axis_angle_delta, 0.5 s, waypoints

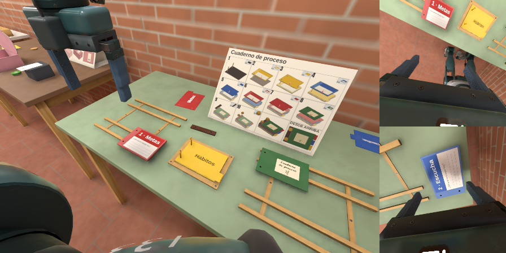R 313 -425 84, 0 0 -100, -27 -96 0, 110. L 304 284 322, 0 0 -100, 0 -100 0, 110. Base. Head 21 41. Camera 108 29 467, 70 26 -66, 35 -94 0

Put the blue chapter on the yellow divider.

right position: -0.5 -1.8 0.0; rotation: -0.11 -0.03 0.99 2.9
left position: 0.0 0.0 0.0
base: 0.0 0.0 0.0
